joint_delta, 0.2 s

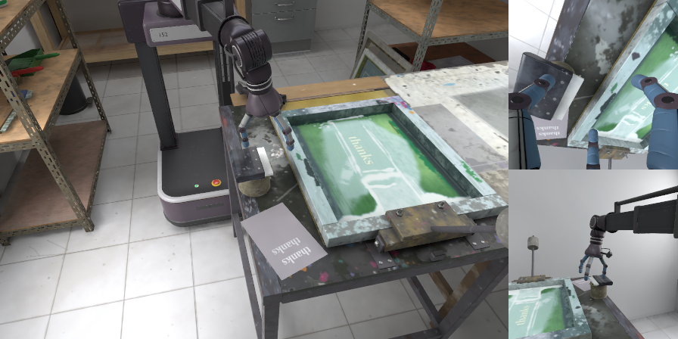R joints -13 110 135 11 -89 -77, 710 198 133, -3 19 -98, 1 98 19, 124, tips 0 -70 147, 60 35 146, -60 35 146. Torso joints 651. Camera 1415 21 678, -72 13 -68, 20 98 -2

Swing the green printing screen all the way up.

R444499499496497558501t500500500i500500500m500500500
